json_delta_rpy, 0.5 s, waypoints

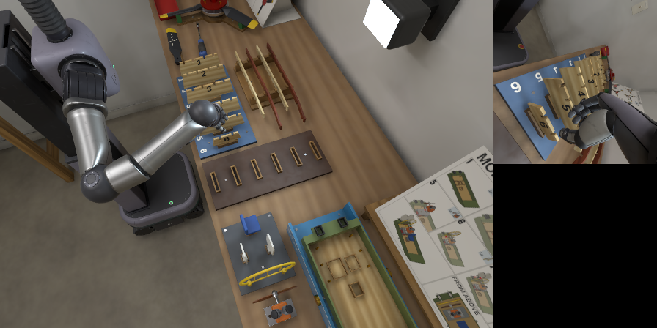R 406 -278 98, 37 -10 -92, -2 99 -12, 20, tips 13 23 105, 18 56 105, 3 55 105, -10 57 102. Base. Camera 333 -822 843, 12 46 -88, 95 -32 -4

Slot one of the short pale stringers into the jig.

{"arm": {"position": {"x": 58.5, "y": 87.2, "z": 20.3}, "rotation": {"roll": 1.1, "pitch": -2.1, "yaw": -33.4}, "grip": 0.27, "thumb": {"thumb_x": 0.1, "thumb_y": -0.6, "thumb_z": 0.1}, "index": {"index_x": 0.0, "index_y": -0.3, "index_z": -0.2}, "middle": {"middle_x": 0.0, "middle_y": 1.4, "middle_z": 0.4}, "ring": {"ring_x": 0.0, "ring_y": -0.1, "ring_z": 0.0}}}
